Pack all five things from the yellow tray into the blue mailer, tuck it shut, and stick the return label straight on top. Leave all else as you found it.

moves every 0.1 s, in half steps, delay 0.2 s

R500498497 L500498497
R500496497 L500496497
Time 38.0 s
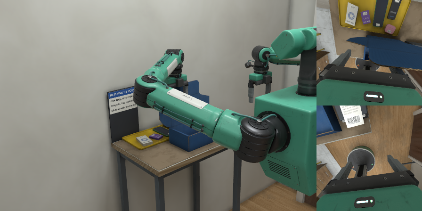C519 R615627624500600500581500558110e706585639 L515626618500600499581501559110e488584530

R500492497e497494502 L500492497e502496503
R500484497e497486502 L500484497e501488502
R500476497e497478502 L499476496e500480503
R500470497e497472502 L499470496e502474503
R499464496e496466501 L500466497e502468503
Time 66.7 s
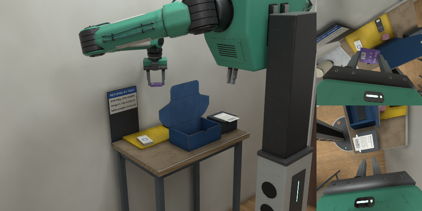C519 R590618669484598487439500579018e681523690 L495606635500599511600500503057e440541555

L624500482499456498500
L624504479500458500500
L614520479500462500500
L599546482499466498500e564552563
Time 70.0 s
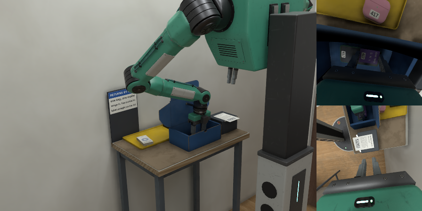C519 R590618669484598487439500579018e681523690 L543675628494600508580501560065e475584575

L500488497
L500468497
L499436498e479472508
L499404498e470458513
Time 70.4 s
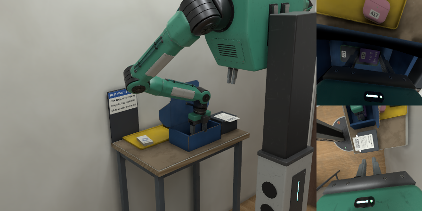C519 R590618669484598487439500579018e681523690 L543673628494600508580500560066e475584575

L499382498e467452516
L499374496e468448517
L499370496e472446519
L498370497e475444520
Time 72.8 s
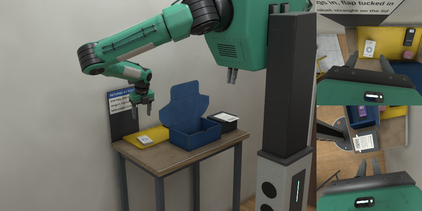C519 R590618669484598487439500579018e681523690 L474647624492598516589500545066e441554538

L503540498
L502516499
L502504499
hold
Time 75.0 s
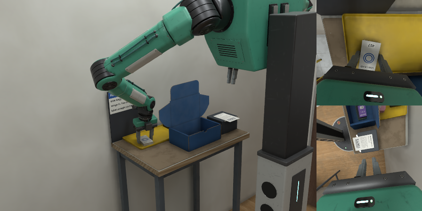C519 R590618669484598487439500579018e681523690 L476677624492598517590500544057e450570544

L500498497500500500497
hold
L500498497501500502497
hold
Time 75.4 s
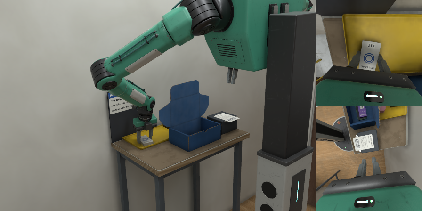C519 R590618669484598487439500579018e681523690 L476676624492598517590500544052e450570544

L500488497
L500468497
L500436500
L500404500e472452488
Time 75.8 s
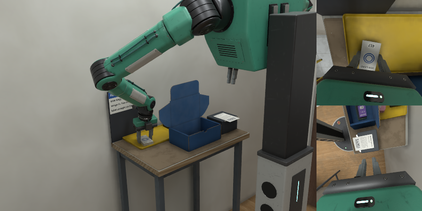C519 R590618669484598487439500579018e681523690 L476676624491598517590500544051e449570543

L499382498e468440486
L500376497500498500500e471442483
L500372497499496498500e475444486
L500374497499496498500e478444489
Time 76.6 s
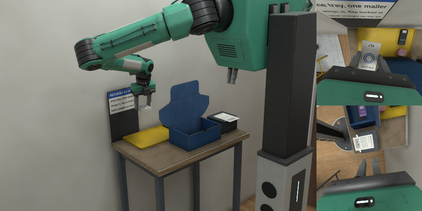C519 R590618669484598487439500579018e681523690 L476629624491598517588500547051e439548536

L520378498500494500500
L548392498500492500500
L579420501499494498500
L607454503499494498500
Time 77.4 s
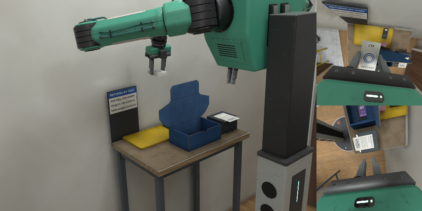C519 R590618669484598487439500579018e681523690 L498591625490598516583500555051e438535551

L625510501499496498500e560526610
L620526501500494500500
L598554500
L563588500500498497500
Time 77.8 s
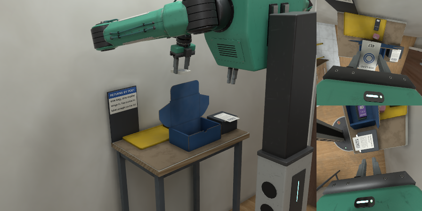C519 R590618669484598487439500579018e681523690 L526592626489598515581500558051e449540575

L533612499500498497500
L509620496e518560487
L499626496e513556481
L498626497e514554478
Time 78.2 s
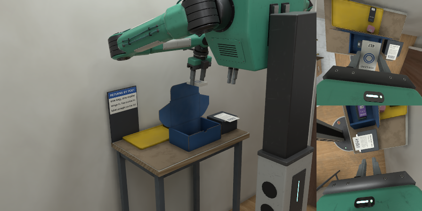C519 R590618669484598487439500579018e681523690 L542609627489598515580500560051e461554585

L500624497
L500616497
L499596496e517542483
L498566497e511524492
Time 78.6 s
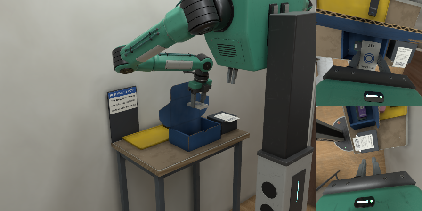C519 R590618669484598487439500579018e681523690 L542637627489598515580500560051e465566581

L498538497
L500514497
L500502497
hold
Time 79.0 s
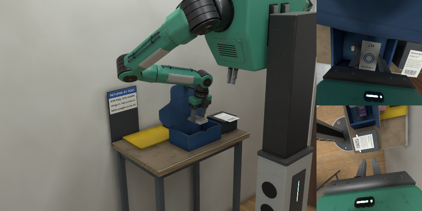C519 R590618669484598487439500579018e681523690 L542653626489598515580500560051e468573579

hold
L496514498
L493534497
L493554497
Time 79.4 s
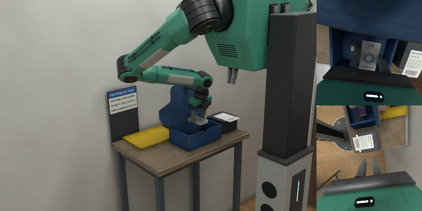C519 R590618669484598487439500579018e681523690 L542654626489598515580500560051e468573579

L495566496e517524493
L498562497
L499546498
L500530497
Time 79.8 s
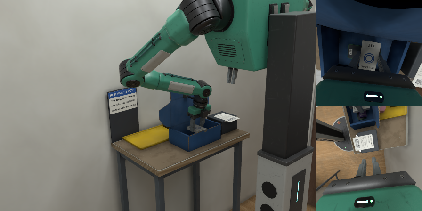C519 R590618669484598487439500579018e681523690 L540666626489598515580500560051e470578577

L500516497
hold
hold
hold
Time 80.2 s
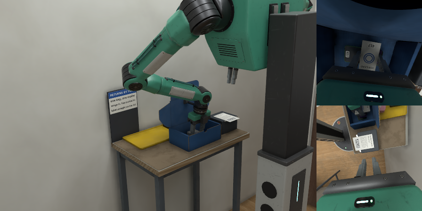C519 R590618669484598487439500579018e681523690 L541672626489598515580500560052e473581576

R500498497500500500535 L499502496500500500509
hold
hold
hold
hold
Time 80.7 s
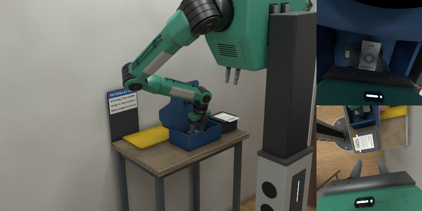C519 R590618669484598487439500579053e681523690 L541672626489598515580500560051e473581575

hold
L499500498
hold
R488500496500506500500 L499488498
R469502497502518499500 L499466498
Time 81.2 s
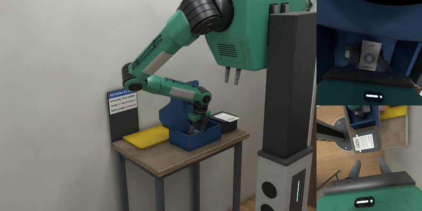C519 R590618669484598487439500579053e681523690 L541672626489598515580500560060e473581575

R440502498500534497500 L499432498e479468512
R410506497499550496500 L498402497e470452516
R389508495499560496500 L490380492500506500500e460440513
R382508495498566494500 L480374485500514500500e452432504
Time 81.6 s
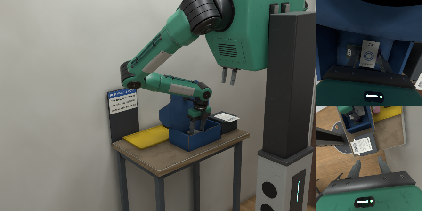C519 R583618669483598490450501587053e674524693 L541665626489598515580500560060e470578576

R379508494499570496500 L463378472500528500500e438420488
R380508496501570494500 L447392459501542502500e425408467
R379508494501572494500 L426410447501556502500e416398436
R379508494501572494500 L412432437500566500500e413396404
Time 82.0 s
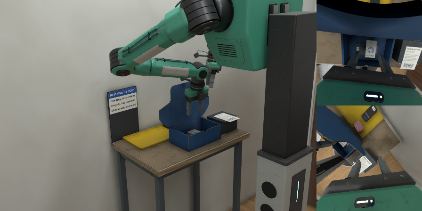C519 R558621669483599497496503600053e647530700 L536639624491598516586499551060e459563576

R382510495499570496500 L402454430500574500500e421398380
R380512496499570496500 L396472424501580502500e434400363
R390526496500564497500 L396482424501580502500e451406356
R407546497502556496500 L398484427500578500500e469414358
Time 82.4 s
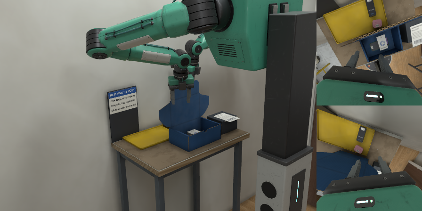C519 R532623669488599504548502588053e619537699 L518624611500598519600499506060e441542557

R434570497500542497500 L405486430500576500500e487428370
R464590501500524500500 L411486435501572502500e497438385
R487604502501512502500 L421488443501564502500e507456402
R501608502 L443490457501548502500e509484423
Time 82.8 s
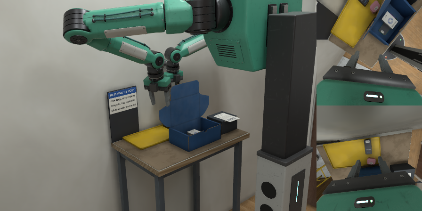C519 R510633667494600508579500561053e598547691 L495621596511598517587499450060e434523526

R507600503 L463494472500532503500e508506448
R504574502 L482496485500518503500e503514473
R504546502 L494498495e501508492
R503522500 Le498504501
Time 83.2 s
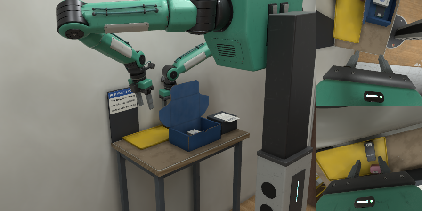C519 R508655668494600508582500557053e593559684 L482619586517598513563500422060e436518507

hold
hold
hold
R504498499
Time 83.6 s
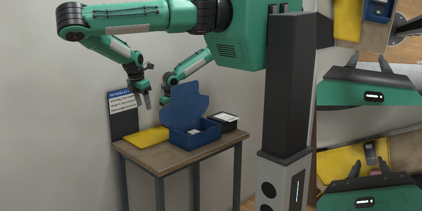C519 R508662668494599508582500557053e592563682 L480619585517598513560500420060e436519505

L504500499
L506500501
hold
L506498501
hold
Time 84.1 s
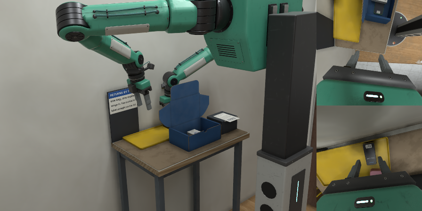C519 R508662668494599509582500557053e592563682 L481619585517598513560500420060e436519505

hold
R501512504
R501528509500502500500
R500544510
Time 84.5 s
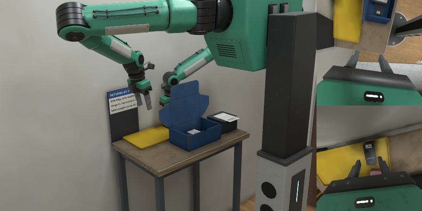C519 R508662668494599509582500557053e592563682 L481619585517598513560500420060e436519506

R499552508
R501546504
R502530503
R503514500
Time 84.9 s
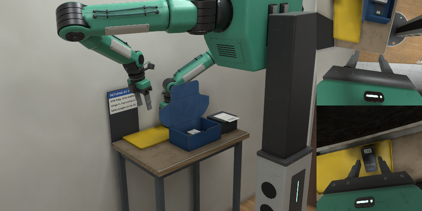C519 R508672670494600508583500556053e590568678 L481619585517598513560500420060e436520506

R503504498
hold
hold
hold
hold
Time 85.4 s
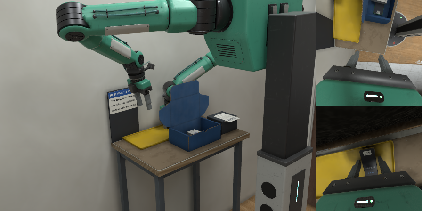C519 R508675670494599509583500556053e590571676 L481619585517598513560500420060e436519506

hold
R504496499
hold
R503498500
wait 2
R504498499500500500493
hold
R503498500500500500493
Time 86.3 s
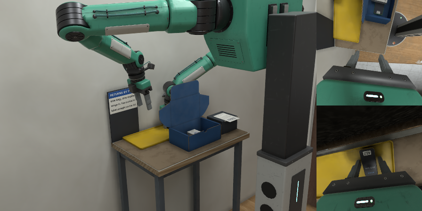C519 R508675670494599509583500556053e590571676 L481619585517598513560500420060e436519506

hold
R502498499500500500493
hold
R503486498e496488505
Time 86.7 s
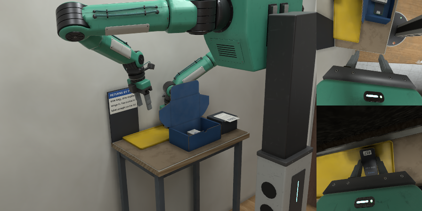C519 R508675670494599509583500556042e590571676 L481619585517598513560500420060e436519506

R504464499e501476516
R501432502e510462528
R503402500e514448537
R503380500e517438542
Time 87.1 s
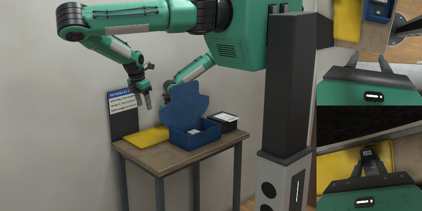C519 R508672670494599509583500556041e590568678 L481619585517598513560500420060e436519506

R503370500e516432540
R503368500e512430535
R503368500500498500500e512430531
R503368500e511432526
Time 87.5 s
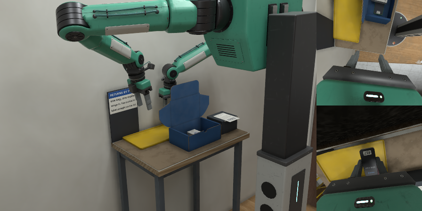C519 R508648670494599509583500556041e594555687 L481619585517598513560500420060e436519506

R503368500e508434521
R507368495e508432519
R512370486500498500500e509434516
R530390467e518446515
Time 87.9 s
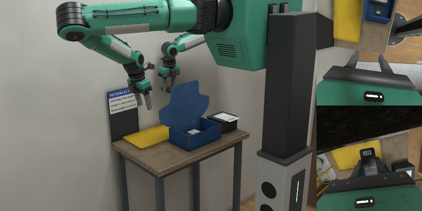C519 R508620670494599509582500557041e597540693 L481619585517598513560500420060e436519506

R553418436499498498500e521460512
R570450415e519476509
R580478402e517492507
R583498398500498500500e510506503
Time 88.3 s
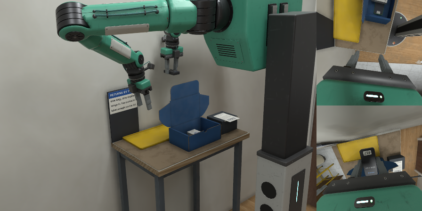C519 R514597663494599509582500558041e601528696 L481619585517598513560500420060e436519506

R583506398e498514497
R577528404e491528494
R564562421499498498500e490548492
R544594445e491570487
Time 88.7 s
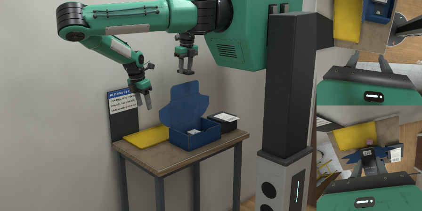C519 R530595641493599509581500559041e603528697 L481619585517598513560500420060e436519506

R522614472e497574485
R510626490498498501500e503574483
R505628497e505570482
R503624498e504570478
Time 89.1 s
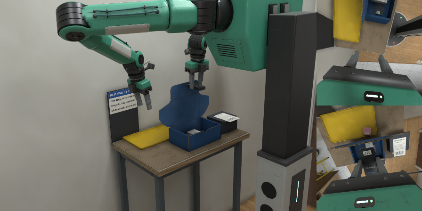C519 R540614629494599509580499560041e601541694 L481619585517598513560500420060e436519506

R503620498e503566476
R503600498e502554479
R503568498500498500500e501536484
R503536500e501518492
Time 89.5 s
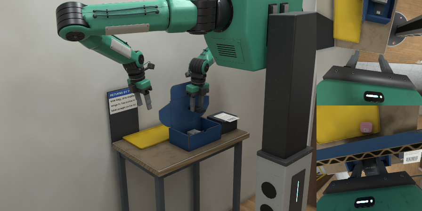C519 R540641629494599508580500560041e602556690 L481619586517598513560500420060e436519506

R503516500
hold
hold
hold
